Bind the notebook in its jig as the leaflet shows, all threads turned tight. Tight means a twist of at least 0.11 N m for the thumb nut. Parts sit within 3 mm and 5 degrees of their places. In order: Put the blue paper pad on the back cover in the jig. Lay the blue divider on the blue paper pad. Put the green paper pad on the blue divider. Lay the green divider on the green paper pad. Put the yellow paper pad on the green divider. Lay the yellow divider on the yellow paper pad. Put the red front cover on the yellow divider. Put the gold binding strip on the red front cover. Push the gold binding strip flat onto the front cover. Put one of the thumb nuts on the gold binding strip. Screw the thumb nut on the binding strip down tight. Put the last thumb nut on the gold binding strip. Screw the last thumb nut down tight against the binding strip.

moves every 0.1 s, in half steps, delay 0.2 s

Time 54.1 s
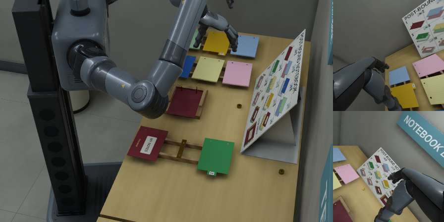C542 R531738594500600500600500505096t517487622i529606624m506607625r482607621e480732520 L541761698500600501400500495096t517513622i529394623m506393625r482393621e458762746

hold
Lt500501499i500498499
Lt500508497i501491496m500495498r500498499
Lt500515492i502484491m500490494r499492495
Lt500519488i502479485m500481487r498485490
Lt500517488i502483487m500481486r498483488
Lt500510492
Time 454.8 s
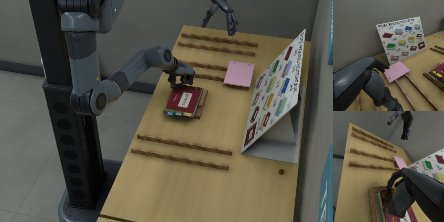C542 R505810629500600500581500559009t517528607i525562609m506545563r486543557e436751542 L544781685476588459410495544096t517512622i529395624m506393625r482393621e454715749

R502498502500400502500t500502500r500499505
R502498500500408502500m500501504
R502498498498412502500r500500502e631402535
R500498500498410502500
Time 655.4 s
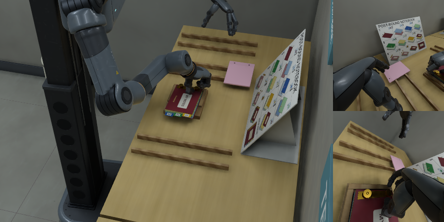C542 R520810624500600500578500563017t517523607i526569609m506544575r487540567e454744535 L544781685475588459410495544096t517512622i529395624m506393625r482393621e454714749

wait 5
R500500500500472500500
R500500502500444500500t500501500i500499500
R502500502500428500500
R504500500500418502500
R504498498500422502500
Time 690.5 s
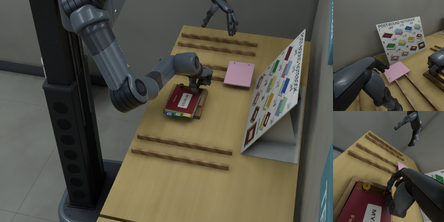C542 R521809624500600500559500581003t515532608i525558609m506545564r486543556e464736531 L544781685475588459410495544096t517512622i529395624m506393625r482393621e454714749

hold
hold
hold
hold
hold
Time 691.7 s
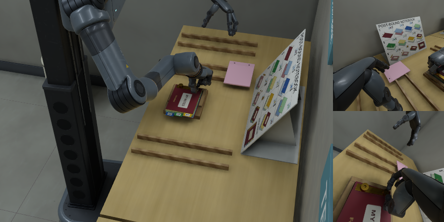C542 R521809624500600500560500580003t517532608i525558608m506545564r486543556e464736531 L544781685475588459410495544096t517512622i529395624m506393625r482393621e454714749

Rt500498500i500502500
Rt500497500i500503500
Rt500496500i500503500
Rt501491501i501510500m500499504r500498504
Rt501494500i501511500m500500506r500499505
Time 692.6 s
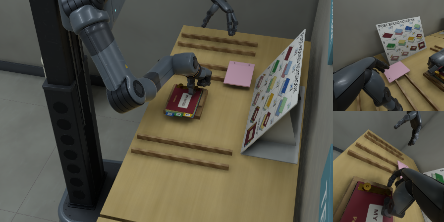C542 R520810624500600500560500580018t517523608i526571609m506545570r487541561e463736531 L544781685475588459410495544096t517512622i529395624m506393625r482393621e454714749

Rm500500502
Rr500500501
Rr500500501
hold
hold
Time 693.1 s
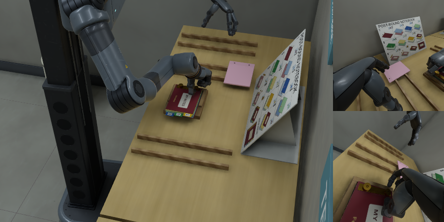C542 R520810624500600500560500580017t517523608i526569609m506544575r487540567e463736531 L544781685475588459410495544096t517512622i529395624m506393625r482393621e454714749

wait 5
R500500502500478500500t500501499
R500500502500456500500
R504500502500442500500t500501500
R504500500500432502500
R504498498500432500500e611392532
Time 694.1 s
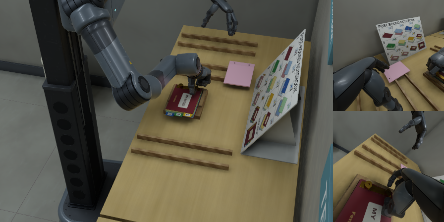C542 R519810625500600500541500591016t517524607i526569609m506544575r487540567e475727530 L544781685476588460410495544096t517512622i529395624m506393625r482393621e454714749

R504498498498436500500e579424541
R502498500498436500500
R496498504498428502500
R494496506500422502500
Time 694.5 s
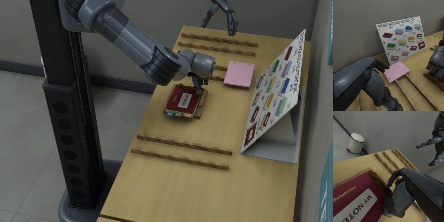C542 R520811625500600500491500600016t517524608i526569609m506544575r487540567e493710538 L544781685475588459410495544096t517512622i529395624m506393625r482393621e454714749

R494496506500430504500
R496498504500446502500
R498500504500470502500
hold
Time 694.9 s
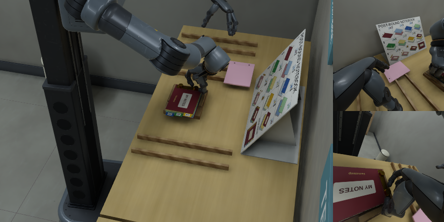C542 R519810626500600501446500584016t517524608i526569609m506544575r487540567e496713545 L544781685475588460410495544096t517512622i529395624m506393625r482393621e454714749

hold
hold
hold
hold
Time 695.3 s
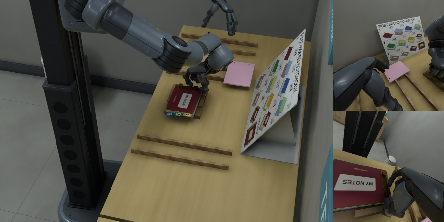C542 R519810627499600501436499576016t517524608i526569609m506544575r487540567e496714549 L544781685475588460410495544096t517512622i529395624m506393625r482393621e454714749

hold
hold
hold
hold
hold
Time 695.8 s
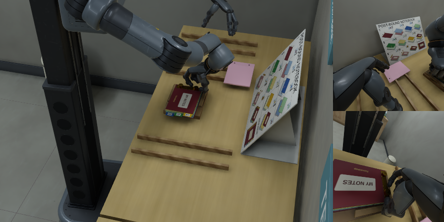C542 R519810627499600501436499577016t517524608i526569609m506544575r487540567e497714549 L544781685475588459410495544096t517512622i529395624m506393625r482393621e454714749

hold
R498500498i500499500
Rt500504500i499495500
hold
Rt500504500i499495500
Ri499495500
Rt500502500i499495500
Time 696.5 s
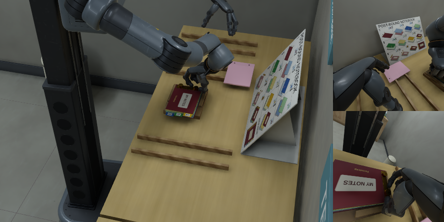C542 R518810626499600501436499577011t517527608i526565609m506544575r487540567e496714548 L544781685475588459410495544096t517512622i529395624m506393625r482393621e454714749

Rt500502500i500495500
Rt500503500i500495500
Rt500503500i500501500
Rt501502498i500496498
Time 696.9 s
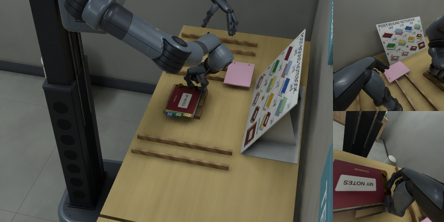C542 R518810626499600501436499577005t517530608i525559610m506544575r487540567e496714548 L544781685475588459410495544096t517512622i529395624m506393625r482393621e454714749

Rt501510494i499489493m500500497r500500497
Rt503516491i499483489
Rm500500497r500500497
R500498500500506498500t502513495i499486492m500500497r500500497
R502500500500542498500t501508497i499490495m500500497r500500497
R504500498500574498500m500500497r500500497e486480448
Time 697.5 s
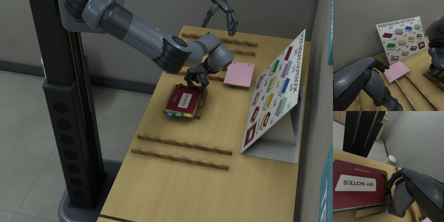C542 R518811626499600501436499577004t517531607i525559609m506544572r487540564e496714548 L544781685475588459410495544096t517512622i529395624m506393625r482393621e454714749

R502500498502554500500t503510496i499489494m500500497r500500497
R500500498502520500500t505512495i499487492m500500497
Rt506510496i499489494m500500497r500501497
Rt507512495i499487492m500500497
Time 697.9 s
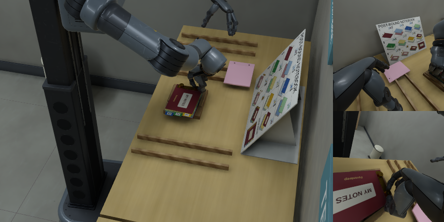C542 R519810626500600500467500594004t514531607i525558609m506544568r487540560e494711541 L544781685475588460410495544096t517512622i529395624m506393625r482393621e454714749

Rt507514494i499485491
Rt507517492i499484489m500501498r500501499
Rt508519491i499482488
Rt508520489i499480486r500501499
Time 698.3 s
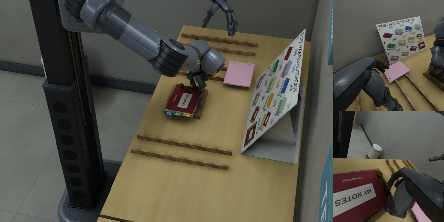C542 R519810626500600500468500595004t514531607i525558609m506544564r487541557e494711541 L544781685475588459410495544096t517512622i529395624m506393625r482393621e454714749

hold
hold
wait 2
R502502498500528500500
R502502498500554500500
